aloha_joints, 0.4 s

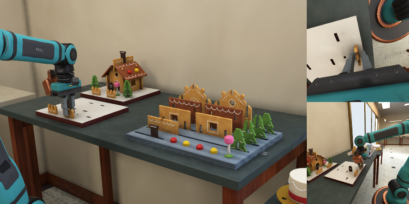R joints -35 -23 127 0 77 -69, 348 203 39, -1 0 -100, -97 -25 1, 22. Camera -232 -1210 474, 55 79 -27, 81 -58 -4
[-0.615, -0.401, 2.212, 0.001, 1.339, -1.208, 0.20]

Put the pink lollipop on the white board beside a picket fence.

[-0.606, -0.411, 2.158, 0.001, 1.403, -1.217, 0.20]
